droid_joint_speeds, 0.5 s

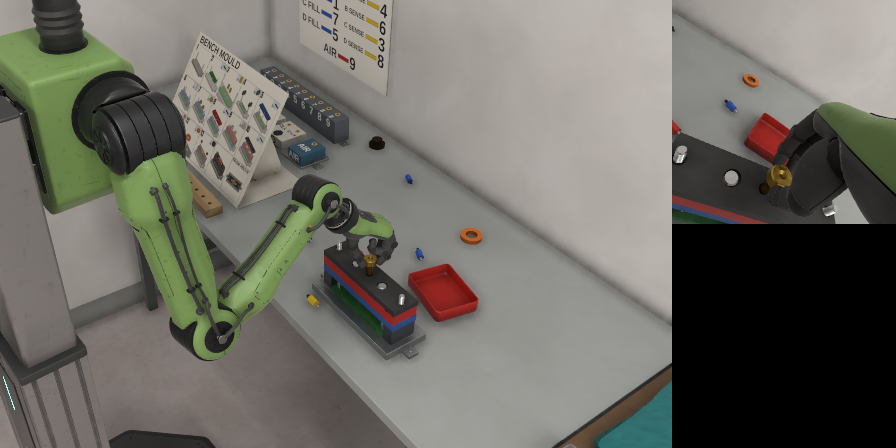R joints 0 13 124 -84 20, 469 -231 145, 7 -2 -100, 96 -26 7, 18, tips 14 31 124, 24 65 125, 6 64 125, -10 43 55. Torso joints 791. Base. Camera -323 -1056 1085, 52 61 -60, 77 -64 2

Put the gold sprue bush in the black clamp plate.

[-0.06, -0.01, -0.12, 0.18, -0.03, 0.97, 0.001, -0.002, 0.002, 0.000, 0.000, 0.000, 0.000, 0.000, 0.000, 0.000, 0.000, 0.000, 0.000, 0.000, 0.000, 0.000]
